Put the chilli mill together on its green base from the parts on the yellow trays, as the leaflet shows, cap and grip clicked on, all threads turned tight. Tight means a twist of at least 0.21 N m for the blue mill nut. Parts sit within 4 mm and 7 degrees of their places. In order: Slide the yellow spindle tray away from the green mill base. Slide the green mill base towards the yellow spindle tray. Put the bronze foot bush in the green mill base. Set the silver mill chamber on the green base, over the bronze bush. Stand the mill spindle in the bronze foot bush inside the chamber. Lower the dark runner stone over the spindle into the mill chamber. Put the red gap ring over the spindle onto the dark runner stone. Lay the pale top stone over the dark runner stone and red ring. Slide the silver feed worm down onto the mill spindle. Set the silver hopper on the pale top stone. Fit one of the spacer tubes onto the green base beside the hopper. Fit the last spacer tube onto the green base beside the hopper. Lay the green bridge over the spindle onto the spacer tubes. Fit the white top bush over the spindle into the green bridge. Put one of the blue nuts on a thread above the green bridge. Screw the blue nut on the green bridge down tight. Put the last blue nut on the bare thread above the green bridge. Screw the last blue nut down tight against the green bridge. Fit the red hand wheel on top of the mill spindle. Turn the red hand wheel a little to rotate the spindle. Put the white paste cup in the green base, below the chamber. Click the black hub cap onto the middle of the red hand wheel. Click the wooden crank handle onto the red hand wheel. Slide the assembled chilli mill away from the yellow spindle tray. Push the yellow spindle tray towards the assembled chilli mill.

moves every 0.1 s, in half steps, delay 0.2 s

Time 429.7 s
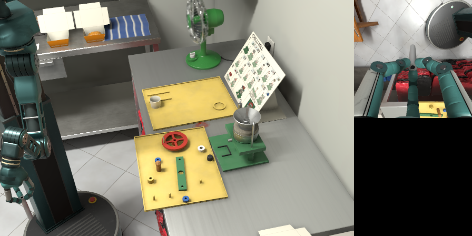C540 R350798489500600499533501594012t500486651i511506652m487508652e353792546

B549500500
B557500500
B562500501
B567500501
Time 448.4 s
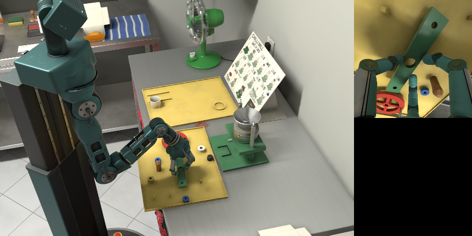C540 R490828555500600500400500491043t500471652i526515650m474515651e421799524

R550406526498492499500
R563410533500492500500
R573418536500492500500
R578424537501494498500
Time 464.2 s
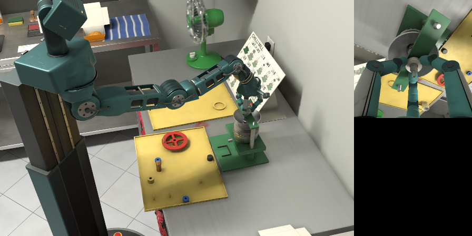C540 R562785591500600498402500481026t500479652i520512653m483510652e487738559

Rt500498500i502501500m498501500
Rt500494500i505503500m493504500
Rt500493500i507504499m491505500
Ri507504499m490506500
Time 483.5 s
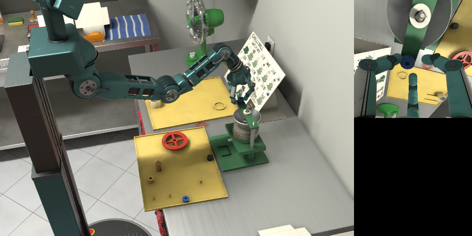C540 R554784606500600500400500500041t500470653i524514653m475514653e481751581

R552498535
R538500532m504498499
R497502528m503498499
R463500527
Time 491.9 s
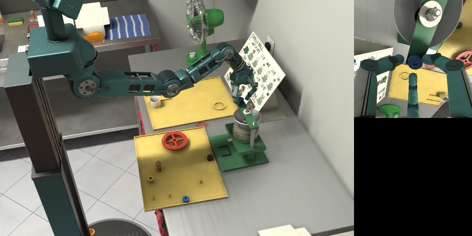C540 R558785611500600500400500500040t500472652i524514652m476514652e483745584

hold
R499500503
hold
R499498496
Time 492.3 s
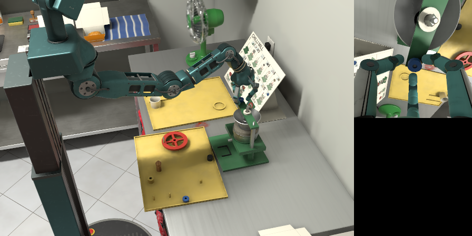C540 R557784611500600500400500500040t500472652i524514653m476514652e483745584

R499498498
R498500501
hold
hold
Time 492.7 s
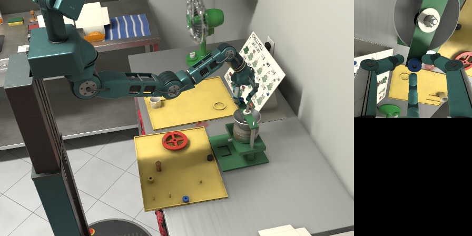C540 R558784610500600500400500500040t500472652i524514653m476514652e483745584

R514500500
R535500498
R542498501
R509498513
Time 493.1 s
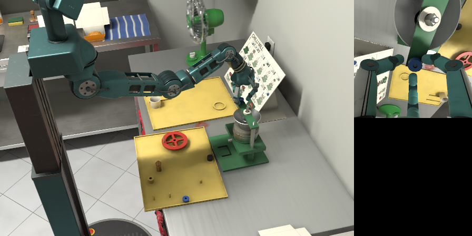C540 R559784611500600500400500500040t500472652i525514653m476514652e484740584

R472498523
R449502532
R445502530
R464500500i494497498
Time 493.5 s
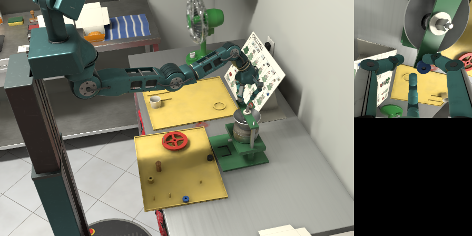C540 R560784612500600499400500501043t500472652i529517654m476514652e483742585

R487500463
R501502441
R507502442i500500501
R522502471i501500500
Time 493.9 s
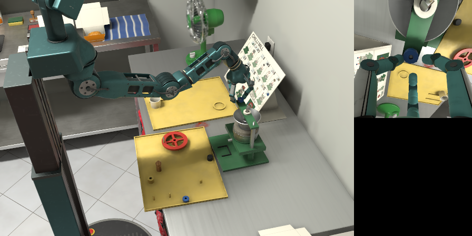C540 R554784612501600500400501500041t500470653i524514652m476514652e480750583

R537496509
R548496528
R549500530
R518502527
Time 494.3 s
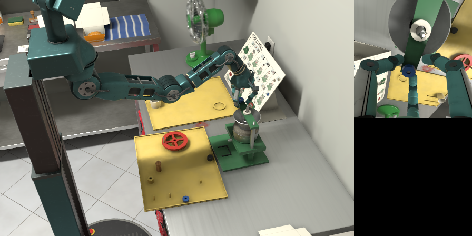C540 R559784607500600500400500500042t500472652i525514652m473516653e484742582

R479500526
R451500528
R441500535i499499500
R456502513i495497499
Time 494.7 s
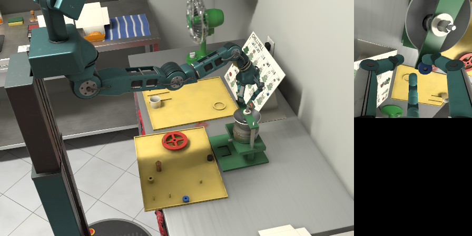C540 R561784612500600499400500501042t500472652i527516653m476514652e484741585

R480502477i495497499
R499502445i498499500
R504502437
R517502457
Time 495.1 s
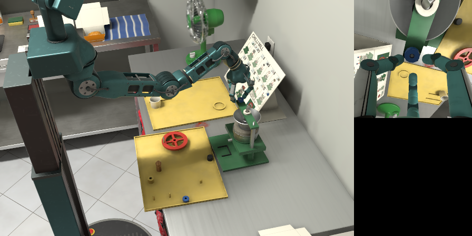C540 R554784613501600500400501500040t500471652i524514652m476514652e480750583

R533498499i501500500
R545496528
R550498531
R529502522
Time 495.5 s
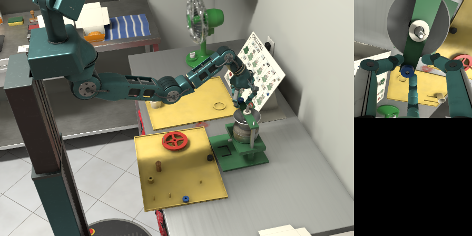C540 R558784607500600500400500500042t500472652i524514653m472516653e484743582

R489500509
R460500501
R463498498
hold
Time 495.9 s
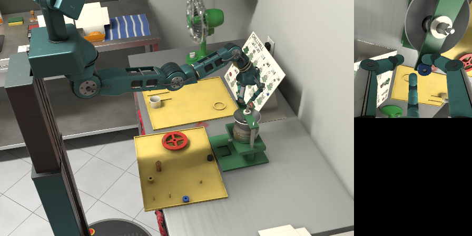C540 R561784610500600500400500500040t500472652i525514652m476514652e484742584

hold
hold
R502500499
hold
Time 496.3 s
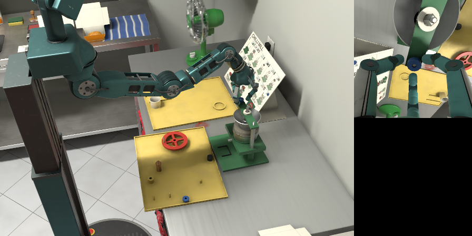C540 R558784611500600500400500500040t500472652i525514652m476514652e483745584

R507498500
R527500501
R544500502
R524500508
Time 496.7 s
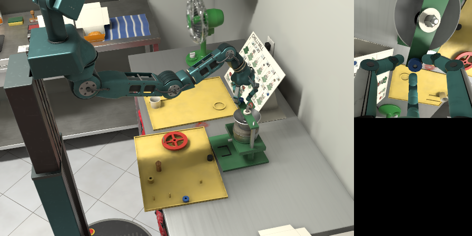C540 R559784611500600500400500500040t500472652i525514652m476514652e484741584

R486500519
R454502528
R443500533
R455500516i495497499
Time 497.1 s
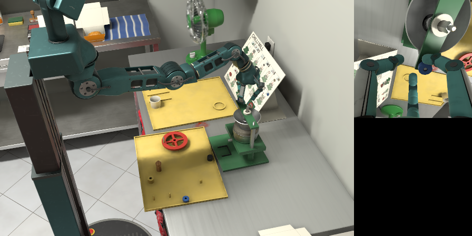C540 R562784612500600499400500501042t500472652i527516653m476514652e484740585

R479500480i493496498
R496502447i498499499
R503502436
R510502464
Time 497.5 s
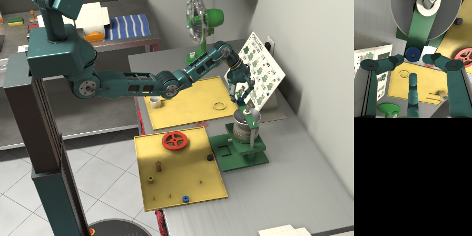C540 R554784613501600500400501500040t500471652i524514652m476514652e481750584

R520498515
R518496538
R509500528
hold
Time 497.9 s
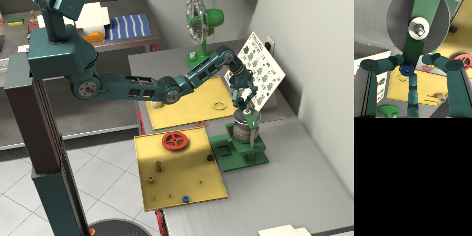C540 R557784608500600500400500500039t500472652i524514652m476514652e483745583

hold
hold
hold
R500498500
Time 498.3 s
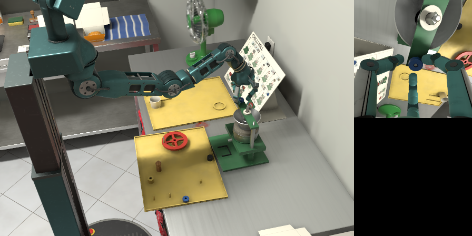C540 R558784611500600500400500500039t500472652i524514652m476514652e483745584

R502500499
hold
R501500497
hold
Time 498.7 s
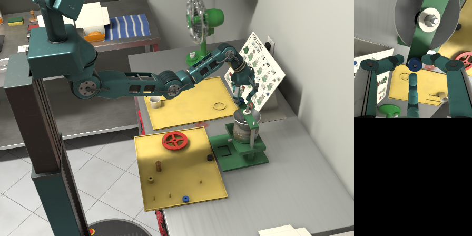C540 R558784610500600500400500500039t500472652i524514652m476514652e483745583

hold
R496500498t500502500i498499500m502499500
R493502497500496500500t500506498i493496498m508495497
R496502498500478500500t500501500i499500500m501499500
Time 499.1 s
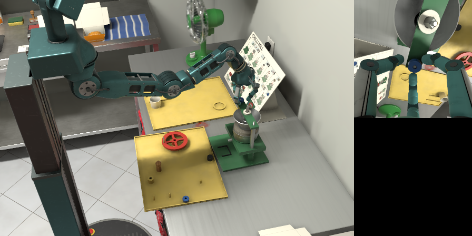C540 R558784610500600500400500500039t500472652i524514652m476514652e483745583

R499500498500462500500t500506498i493496497m507496497
R502498499500468500500t500513495i485491492m515491492
Rt500501500i498499500m502499500
R500498500t500494503i506503503m494503503
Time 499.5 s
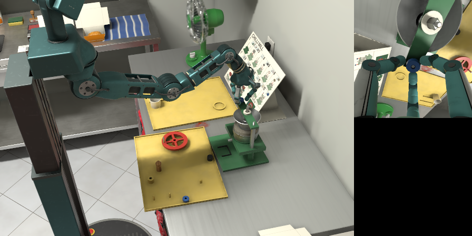C540 R557784610500600500401500483027t500477651i519511650m482511650e482748581

Rt500498501i500500501m500500501
Rt500513495i485491492m516491492
Rt500525488i471483482m529483481
Rt500524487i470483479m530483478
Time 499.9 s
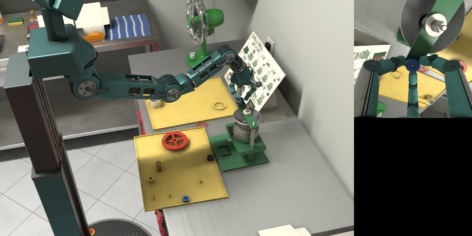C540 R557784610500600500402500481028t500477652i519511651m481511651e482748581

R502500499500508500500
R502500499501544502500i473484480m528484479
R501500502501582502500
R501500502500598500500t500523487
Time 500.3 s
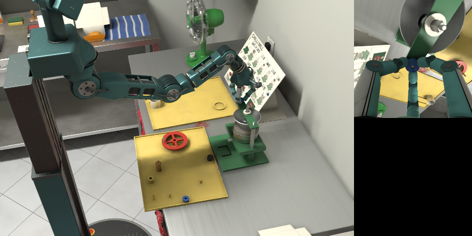C540 R557785610500600500401500485020t500481650i515509650m485509650e482747582

R501498502499594498500
R502498499499572498500t500513494i484491491m517490491
R502498499499538498500t500501499i498499499m502499499
Rt500499500i501500500m499500500
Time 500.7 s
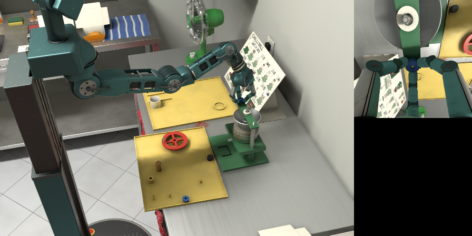C540 R557785610500600500412500548020t500481650i516509650m485509650e484735588

Rt500499500i501500500m499501500
Rt500499500
hold
R500500500500484500500
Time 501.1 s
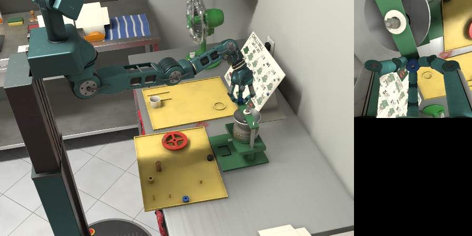C540 R557784610501600500418500557025t500479651i518510651m482510651e484733589

R500500500501452502500m501499499
R500502500501426502500i499499499
R501502497500408500500
R500502500500398500500
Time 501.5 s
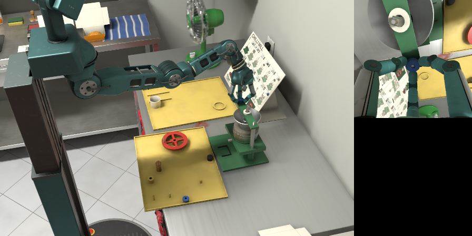C540 R557784610500600500407500538025t500478651i518511651m483510651e483741586

R502500499500424500500i498499499
Rt500501500
R502500499500494500500
Rt500498502i503502502m497502502
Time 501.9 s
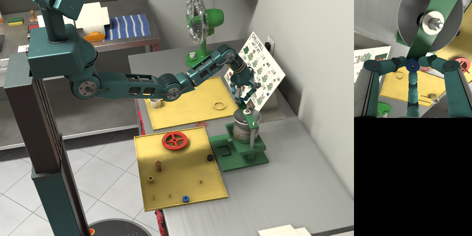C540 R557784610500600500402500481025t500478651i518510650m482510650e483747581

R500500500500500500500t500501502i504502502
Rt500502501i504502502m497502502
Rt500505500
Rt500505500
Rt500502499i497498499m504498499
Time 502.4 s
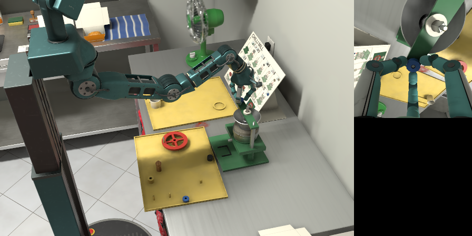C540 R557784610500600500402500481030t500480652i521512652m479512653e483748581

Rt500513493i483490492m518490491
Rt500522487i472484483m529483482
Rt500527484i470483479m531482477
Rt500526484
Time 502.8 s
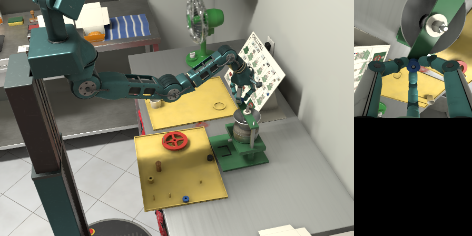C540 R557784610500600500402500481021t500482652i517510651m483510651e483748581

R499498498500502500500m529483478
R499498498500536500500
R497498499500578500500
R498498501500598500500
R498498501500594500500
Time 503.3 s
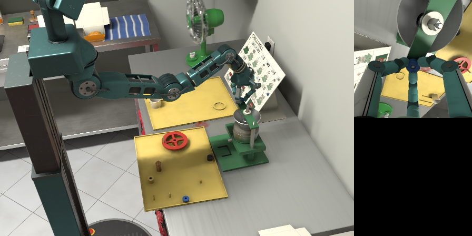C540 R557785610500600500400500506020t500483651i516509650m484509651e482746583

R500498500500578500500t500517491i481489489m520488488
R499498498499546498500t500504498i495497498m505497498
Rt500499500i501500500m499500500
Rt500499500
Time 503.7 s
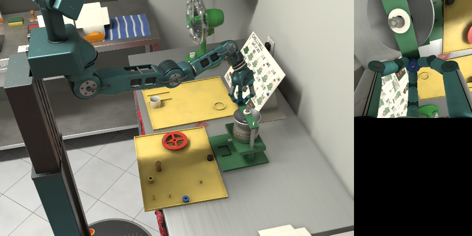C540 R557785610500600501417500556021t500482652i517510651m483510651e484733588

Rt500499500i501501500m499501500
Rt500498500i502501500m499501500
hold
Rm499501499
Ri499500499
hold
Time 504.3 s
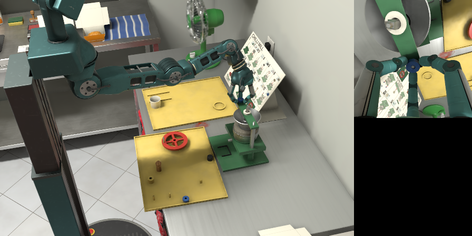C540 R557784609501600500418500557028t500478652i520511651m480511651e484733589

R501500502500490500500t500497500i500500501m500500501
R501500502501460502500i502501501m499501501
R500500500501430502500t500497500i502501501
R499502498500410500500i501501501
R499500498500398500500i501501501m499501501
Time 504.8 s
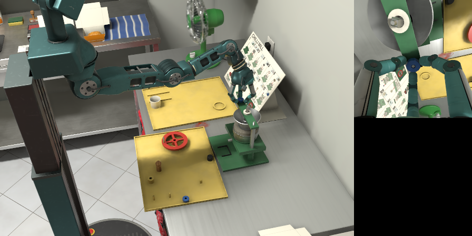C540 R557784610500600500409500541031t500476652i520512651m479512652e483740586

R501500497500418500500
R502498499502458499500
R500500500502488499500i501500500
hold
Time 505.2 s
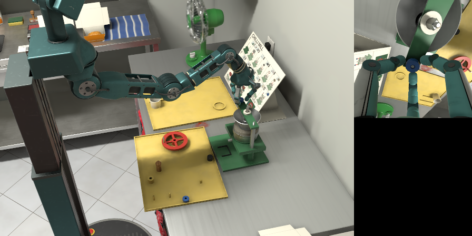C540 R557784610500600500402500482034t500475652i522512652m478513652e483748581

Rt500504500i496498500m504497500
Ri496498500
Rt500504500m505497500
Rt500504500i496498500m505497500
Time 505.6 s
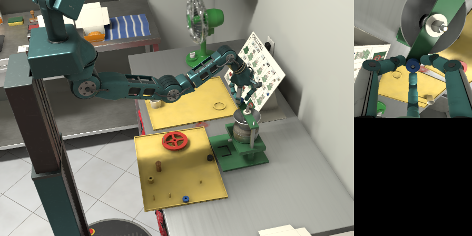C540 R557784610500600501402500480030t500477652i520512652m480512653e482748581

Rt500504500i496498500m501500499
Rt500499500i499499500m500500499
Rt500510496i487492493m515491492
Rt500518490i477487485m526485484
R500500500498528501500t500519490i476486484m526485484
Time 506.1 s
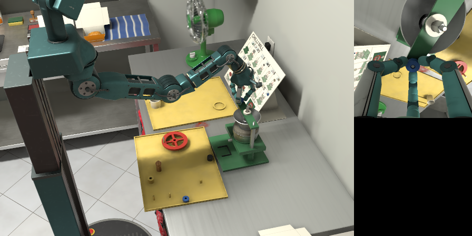C540 R557784610500600501402500480025t500479652i518510653m482511652e482748581

R500500500498570501500t500519490i477487485
R501500502500596500500
R501498502499596498500t500520489i476486484m526485483
R500498500499584498500t500516492i480489488m521488488
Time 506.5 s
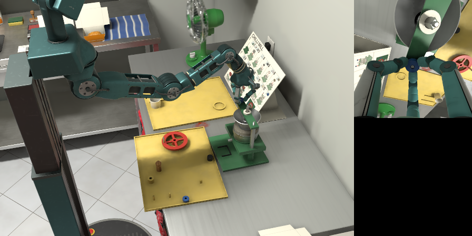C540 R557785610499600500401499511020t500481652i516509651m484509652e483744585

R502498499499552498500t500506498i493496497m507496497
Rt500499500i501500500m499500500
R502498499500504500500
Rt500498500i501501500m499501500
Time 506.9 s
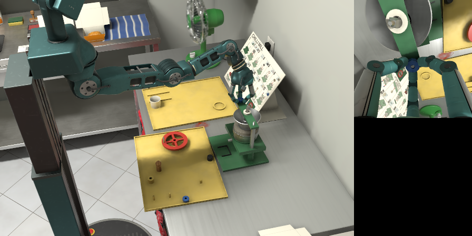C540 R557784610500600500417500556022t500481652i517510652m484509652e484733589

Rt500498499i501501499m499501499
Rt500497499i502501499m498501499
Rt500498500i502501499m498501499
hold
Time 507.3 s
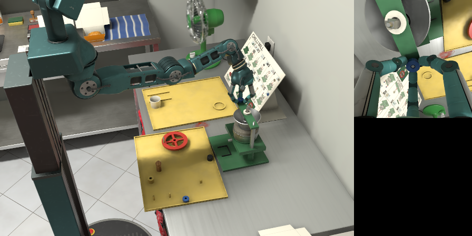C540 R557784610500600500418500557027t500478652i519511652m481511652e484732589

Ri501501500m498501500
R498500501500494500500t500499501i501501501m498501501
R498502501500466500500t500498501i502501501
R500502500501434502500
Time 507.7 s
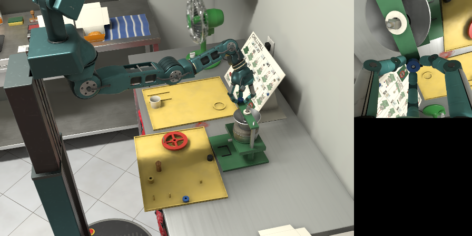C540 R557784610500600500417500556031t500476652i521512651m479512652e484733589

R499502498501412502500t500499500
R501498497500400500500
R501500497499412498500
R502500499501450497500
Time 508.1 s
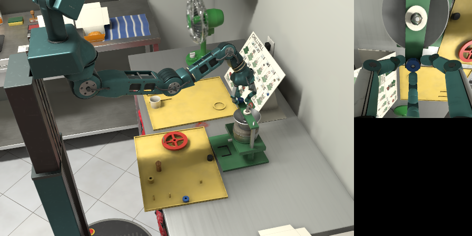C540 R557784610499600500400499503034t500475653i522513652m478513652e482746583

hold
R500500500501498502500
Rt500505500i497498500m504498500
hold
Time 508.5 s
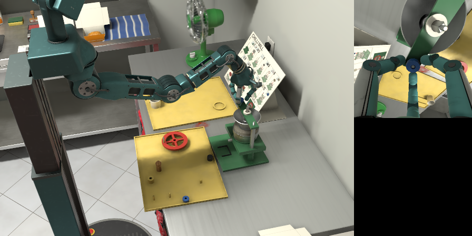C540 R557784610500600500402500480034t500474652i522513652m478513652e482748581

Rt500505500i496498500m504498500
Rt500505500i496498500m504498500
Rt500505500i496498500m501500500
Rt500500499i499499500
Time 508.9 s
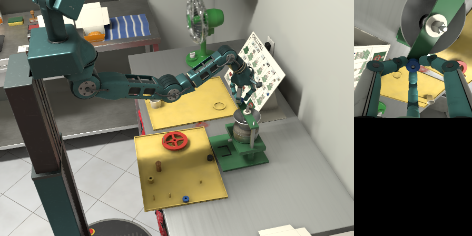C540 R557784610500600500402500480025t500480653i518511652m481511653e483748581

Rt500509495i488493494m513493493
Rt500519489i477487485m525485484
Rt500521490i476486485m526485484
Rt500520490m524486485
R500498500500520500500
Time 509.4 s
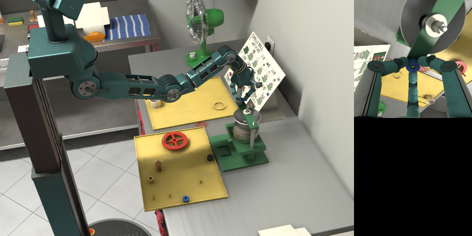C540 R557784610500600500402500480021t500482652i516509651m483510652e483748581

R500500500500562500500i477487485m524486485
R500500500500592500500t500521489i477486485m525486484
R500498500500596500500t500522488i475485483m526484482
R500498500500588500500t500520489i477486485m524486484
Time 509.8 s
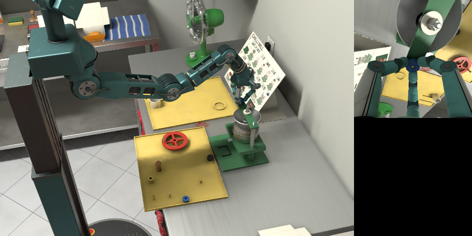C540 R557785610500600501400500508020t500482652i516509651m484509652e483744584

R500498500499560498500t500509496i490494495m511494495
Rt500499500i501500500m500500501
R500498500500506500500t500499500m499501500
Rt500498500i501501500
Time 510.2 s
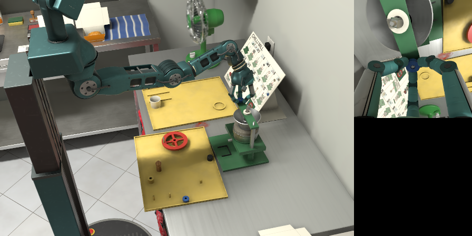C540 R557784610501600500417500556021t500481652i517510652m483510652e484734589

Rt500498500i501501500m499501499
Rt500497499i503502499m497502499
Rt500497500
Ri502501500m498501500
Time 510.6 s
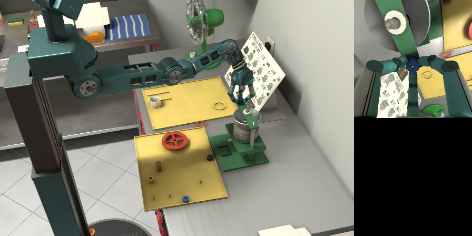C540 R557784610500600500418500557027t500478652i519511652m481511652e484733589

Rt500498501m499501501
R500500500500498500500i501501501
R500500500500472500500
R500502500500440500500t500499500m499500500
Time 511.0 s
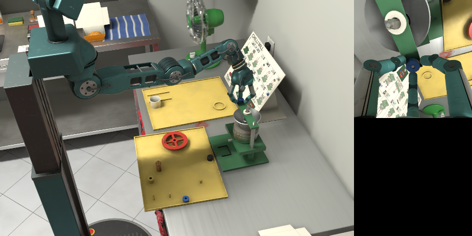C540 R557784610500600500417500557033t500475652i521512652m478512652e484733589

R499502498500416500500
R499500498500402500500
R502500499500406500500
R502500499500442500500i501501500
